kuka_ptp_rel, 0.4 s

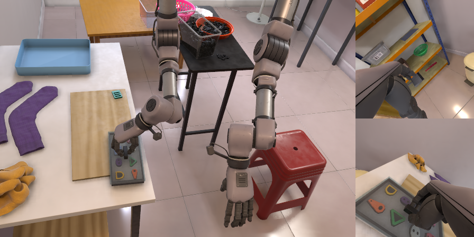R joints -3 -5 75 -45 -72 97, 375 -336 48, 0 -2 -100, 12 -99 2, 12, tips 13 33 124, 22 60 125, 5 59 125, -12 43 56, -28 40 51. L joints 35 -17 39 153 40 -160, 622 -23 104, 0 0 -100, -100 0 0, 96, tips 15 12 123, 26 -105 124, 5 -106 125, -16 -106 122, -40 -102 103. Torso joints 650. Base. Camera 1082 -308 916, -71 14 -69, 8 99 12

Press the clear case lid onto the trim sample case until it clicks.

R: GRIP(30.9)
R: SET_thumb({thumb_x 1.5, thumb_y -11.0, thumb_z -0.4})
R: SET_index({index_x 1.1, index_y 7.6, index_z 0.0})
R: SET_middle({middle_x 0.0, middle_y 8.5, middle_z 0.2})
R: SET_ring({ring_x -0.1, ring_y -2.7, ring_z 6.8})
R: SET_little({little_x 0.7, little_y -1.8, little_z 6.0})
L: PTP_REL {A1 -0.06, A2 0.01, A3 0.09, A4 0.03, A5 0.03, A6 -0.05}
